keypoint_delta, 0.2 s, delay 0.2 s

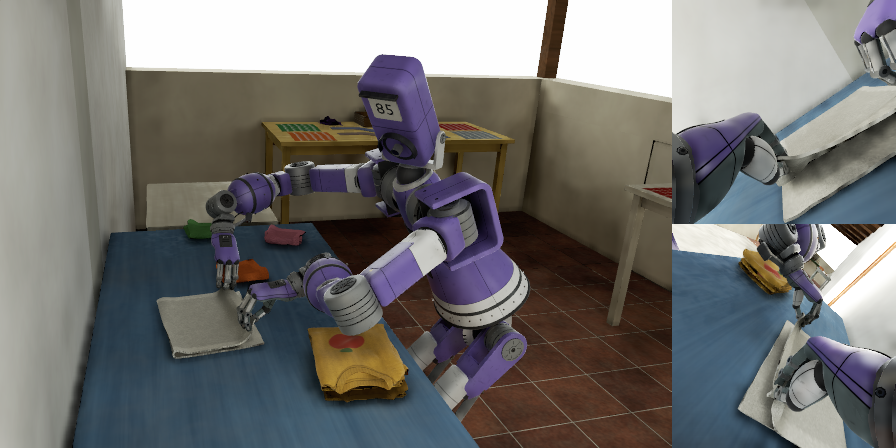R -263 708 1515, -7 100 -2, 33 0 -94, 0, tips 17 41 123, 23 56 125, 4 56 126, -13 50 122. L -181 710 1305, -44 89 -16, 83 47 30, 0, tips 11 -46 122, 19 -54 125, 3 -55 125, -13 -49 122. Base. Camera 1560, 1 32 95, 100 -5 0

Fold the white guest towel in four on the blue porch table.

R511523504508501503508501503t502527487i497483493m500490495r500500500 L518522507494497498495496498t508477488i501518492m501508497r500500500 B500500500
